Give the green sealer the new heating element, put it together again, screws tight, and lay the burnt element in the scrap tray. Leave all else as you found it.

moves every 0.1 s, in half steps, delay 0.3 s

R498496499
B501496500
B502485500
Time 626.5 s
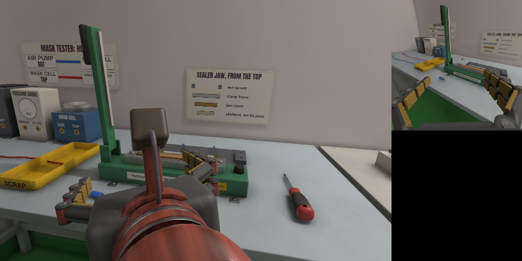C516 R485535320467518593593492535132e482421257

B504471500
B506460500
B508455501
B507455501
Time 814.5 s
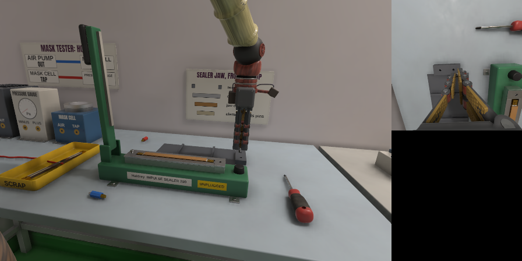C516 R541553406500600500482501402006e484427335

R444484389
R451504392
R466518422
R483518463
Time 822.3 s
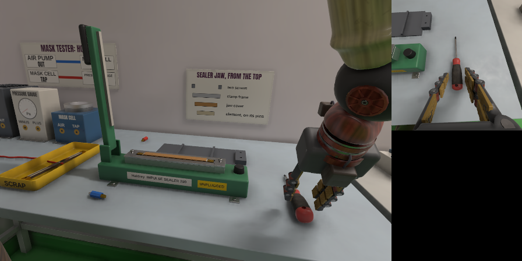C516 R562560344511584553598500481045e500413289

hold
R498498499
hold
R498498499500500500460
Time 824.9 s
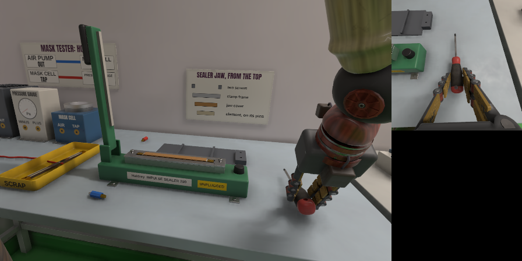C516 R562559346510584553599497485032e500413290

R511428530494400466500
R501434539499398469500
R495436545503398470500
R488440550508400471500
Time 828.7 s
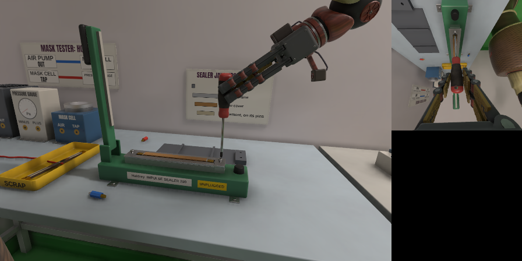C516 R525509371420560510487499401032e500422312

R499504498
R498504499
hold
hold
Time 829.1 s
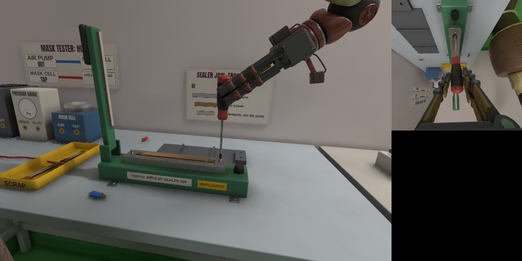C516 R525510371420560510487499401032e500422312

R495502497498500486500
R495502497498500471500
R493500498497500461500
R495502497497500461500
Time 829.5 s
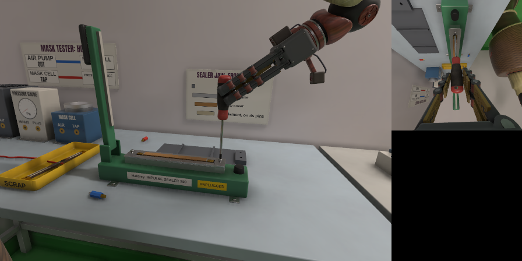C516 R525510371420560510487499401032e501423312

R495502497495500464500
R498502499495502464500
R496504499497502461500
R493504498497500461500
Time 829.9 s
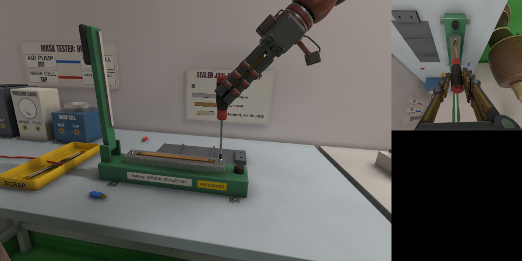C516 R524510370437577508487499401032e492413310

R491504498497500463500
R493506498497500463500
R493506498497500461500
R493508498497500461500
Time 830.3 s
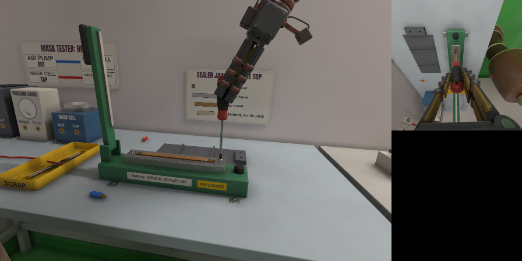C516 R523509371458591505486499401032e480403308

R493508496495500462500
R493508496495500464500
R493508496496500466500
R493508496498500471500
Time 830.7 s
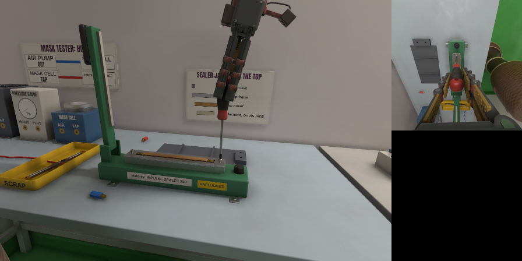C516 R522509371482598502486500401032e469396304

R495508497498500486500
R499508496500500500500
hold
hold
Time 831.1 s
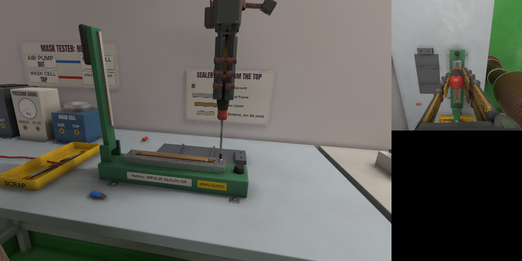C516 R521509371502600500486501401031e459391301

hold
R495508497500500500500
hold
hold
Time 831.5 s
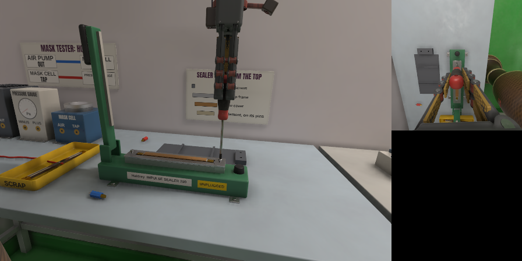C516 R522509371500600500486500401031e460391301

R499506496501546502500
R501504498501594502500
R501502498501618502500
R501502498501620502500
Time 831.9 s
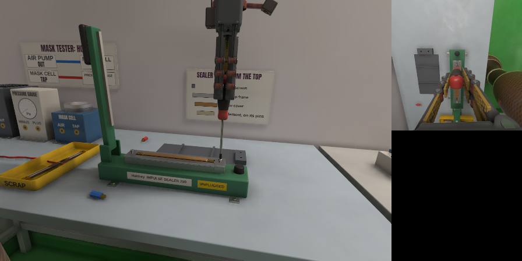C516 R522509371501600500484500401031e460392302

R499504498502620499500
R499504496502620499500
R499502496502620499500
R501502496502620499500
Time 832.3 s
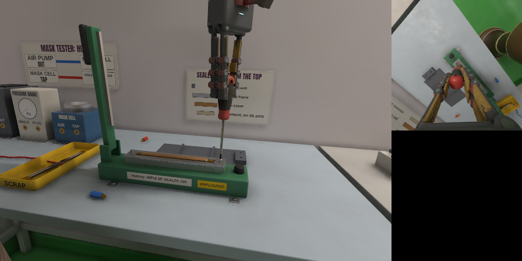C516 R523509371500600500418499443031e460392302

R501502496502620499500
R501502496502620499500
R499502496502620499500
R499502496502620499500
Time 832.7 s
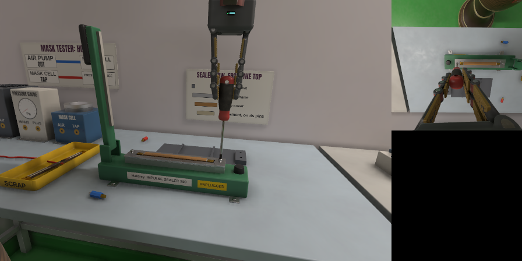C516 R523509371500600499403500523031e460392302

R499502496501620498500
R498502494501622498500
R496502495501622498500
R496502495502620499500
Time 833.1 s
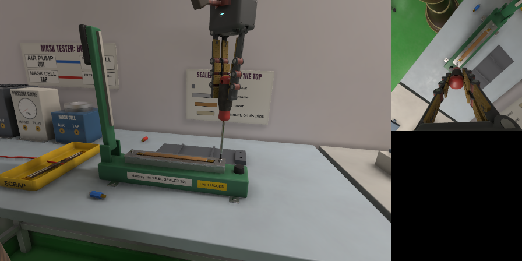C516 R523509370499600499453500588031e461392302

R497502497500620500500
R497502497500620500500
R495502497499620498500
R495500497499620498500
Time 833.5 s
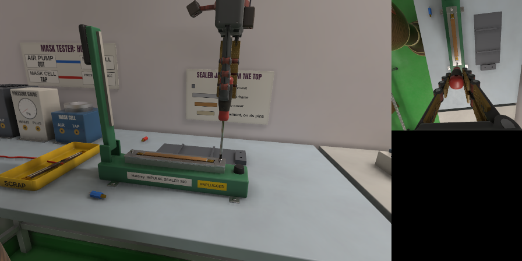C516 R522509370499600500534500594031e460392301

R495502497499620498500
R498500499500612500500
R499492498500572500500
R499484496499522498500
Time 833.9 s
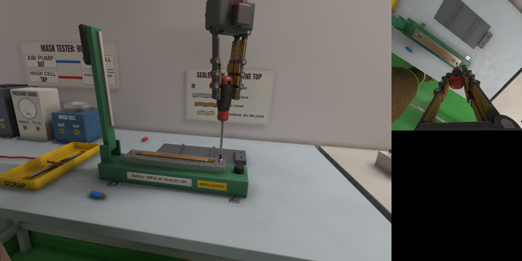C516 R522509370499600500593501537031e460391301

R499482496499456498500
R498488494501406498500
R499496496499380498500
R501496498499374498500
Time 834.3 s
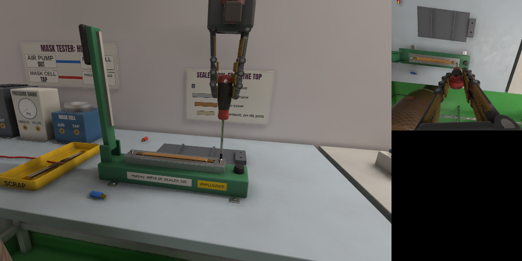C516 R522508370500600500600500500031e460391301

R502496499499372498500
R501496498500374500500
R499498496500374500500
R499496498499374498500
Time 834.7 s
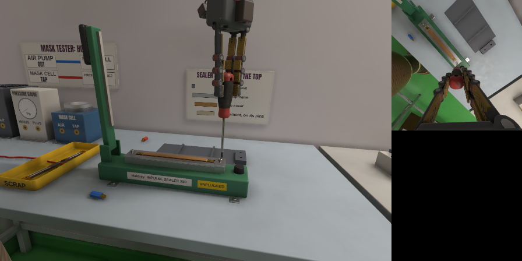C516 R522508370501600500567500574031e459391300

R500496500499372498500
R500496500499372498500
R498496501500374500500
R498496501500374500500
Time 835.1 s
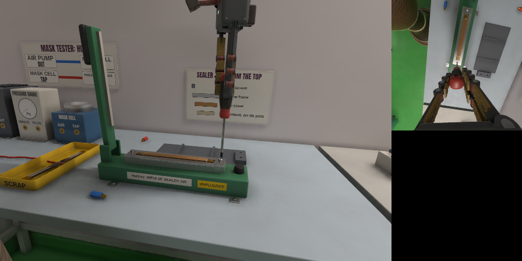C516 R523508370500600500484500599031e459391301

R498496501499372498500
R498496499501372498500
R496496499501374498500
R496496499499374498500
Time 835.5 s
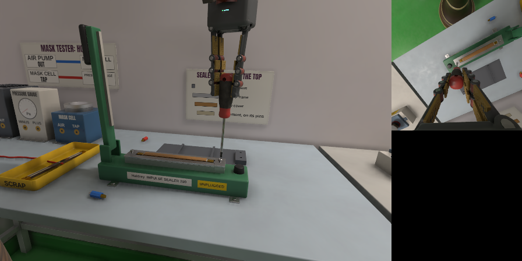C516 R523508371500600500413500549031e460391301

R496496499499372498500
R496496499499372498500
R496496499499374498500
R495496497499374498500
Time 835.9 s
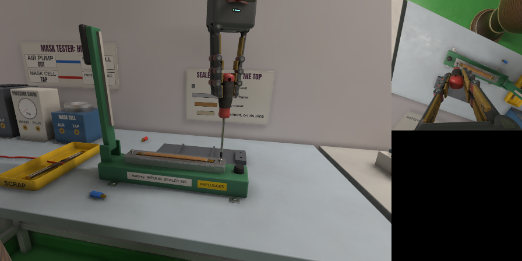C516 R523508371500600500407500463031e460391301

R495496497500372500500
R495496497500380500500
R497496497500422500500
R497496497
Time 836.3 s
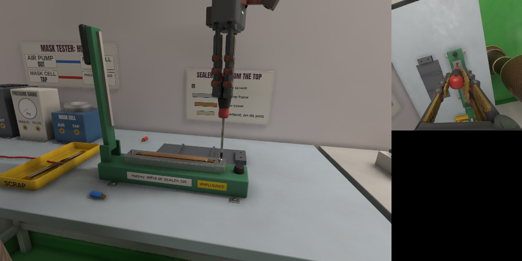C516 R522508371500600500471500404031e459391301

R497496497502494499500
hold
hold
hold
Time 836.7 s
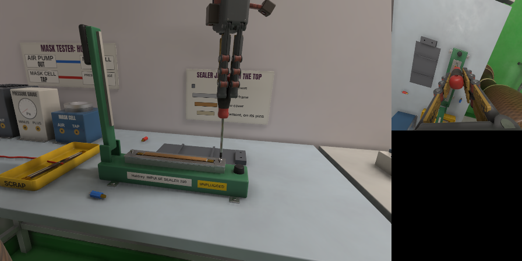C516 R522508371500600500516500401031e460391301

hold
R498504499
R497510497500508500500
R497510497500550500500
R499502498500596500500
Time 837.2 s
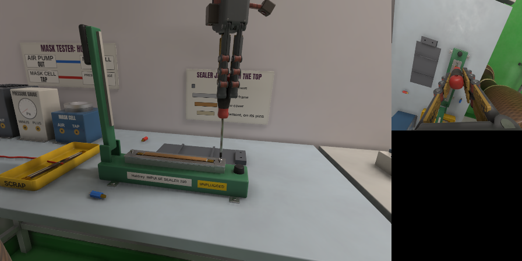C516 R522508371500600500517500401031e459391301

R499502498500622500500
R501502498501628502500
R501502498501628502500
R501502498501628502500
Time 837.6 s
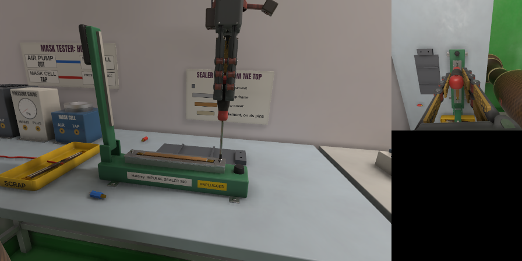C516 R522510371500600500474500404031e460391301

R499502496500628500500
R499502496500628500500
R498502494502628499500
R498502494502630499500
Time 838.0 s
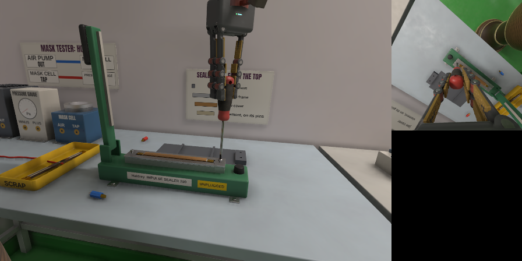C516 R522510371500600500408500460031e460392302

R498502494502630501500
R499502496501628502500
R499502496500628500500
R496502495502628499500
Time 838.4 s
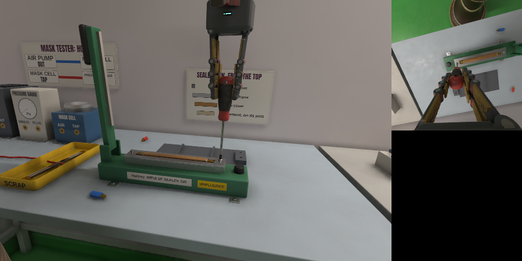C516 R522510371500600500412500547031e460391302

R496502493502628499500
R496502495502628499500
R497502497500630500500
R497502497500630500500
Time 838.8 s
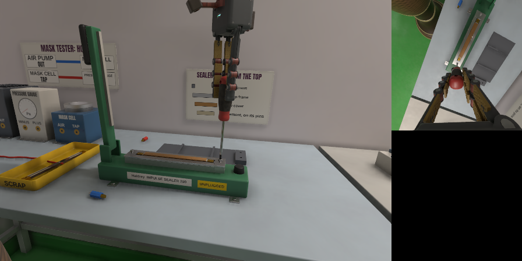C516 R522510370500600500481500598031e460391302

R497502497500628500500
R495502497502628499500
R495502497499628498500
R495500497499620498500
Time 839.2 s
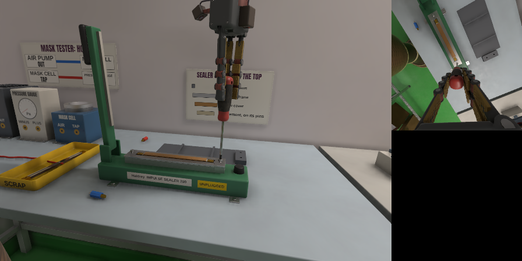C516 R522510370499600500565501576031e460391302

R497494497500580500500
R499486496500526500500
R499484496499458498500
R499488496499404498500
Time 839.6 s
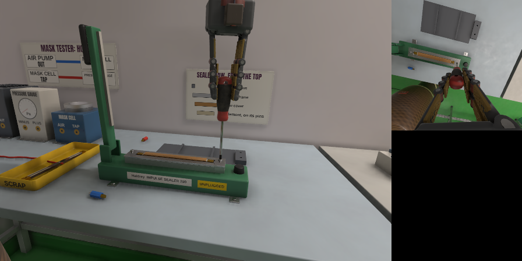C516 R521510370500600500600500501031e460391301

R499494496499378498500
R499496496499374498500
R501496498500374500500
R499496498500374500500
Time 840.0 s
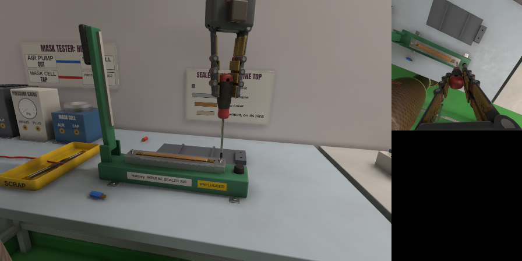C516 R522508370500600500592500538031e459390301

R501496498500374500500
R499496498501374498500
R500496500501372498500
R500496500499372498500
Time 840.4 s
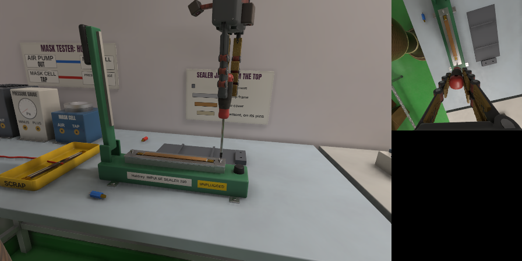C516 R522508370500600500529500596031e460391301

R500496500499372498500
R498498501499374498500
R498496501499374498500
R496496499499374498500
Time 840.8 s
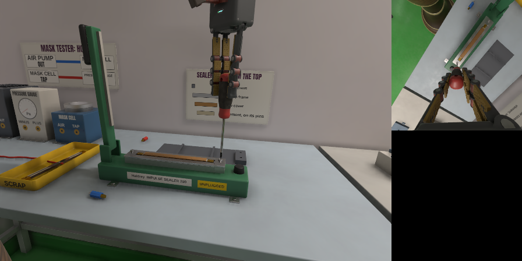C516 R523508370500600500443500582031e460391301

R496496499499372498500
R496496499499372498500
R496496499499372498500
R496496499500374500500
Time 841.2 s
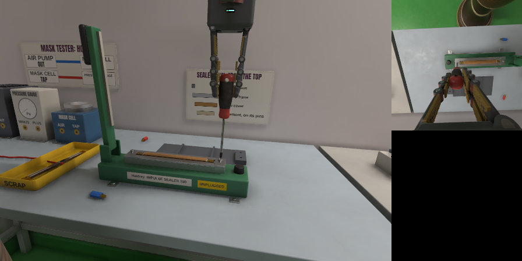C516 R522508371500600500400500507031e460391301

R495498497500374500500
R495496497499372498500
R495496497501372498500
R495496497499382498500
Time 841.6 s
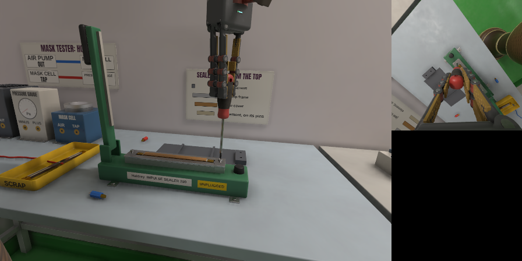C516 R522508371500600500432500426031e460391301

R497504497500424500500
R499510496500476500500
R499508498500544500500
R499504498500596500500
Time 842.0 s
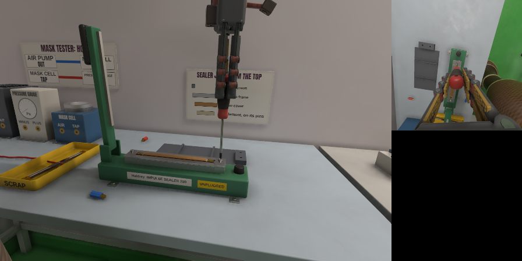C516 R522509371500600500510500401031e459391301

R499502498500622500500
R501502498500628500500
R501502496501628502500
R501502496501628502500
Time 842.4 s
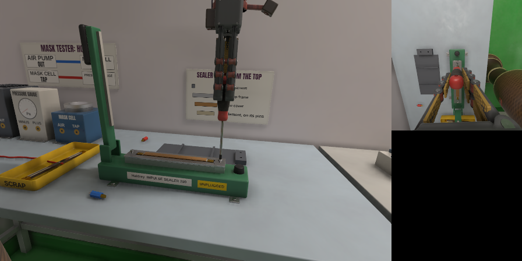C516 R522510371500600500473500404031e460391302

R499502496500630500500
R499502496500630500500
R499502496500630500500
R500502494502628501500
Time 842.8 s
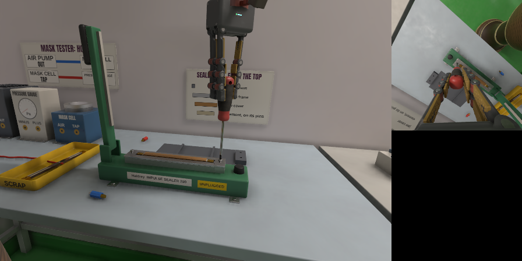C516 R522510371500600500408500460031e460391302

R498502494502628501500
R498502494502630499500
R497502497500630500500
R496502495500630500500
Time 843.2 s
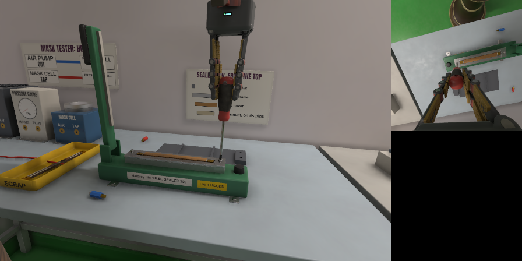C516 R523510371500600500412500547031e461391302

R496502495502630499500
R496502495502630499500
R496502495502628499500
R497502497502628499500
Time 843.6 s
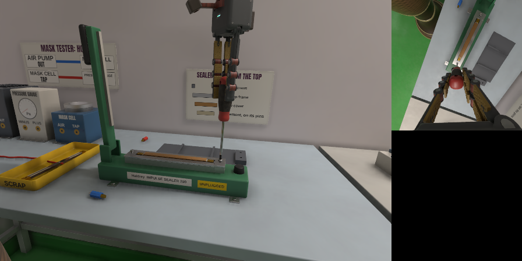C516 R522510370500600499482501598031e461391302

R497502497500630500500
R497502497500630500500
R495502497500630500500
R495502497499620498500
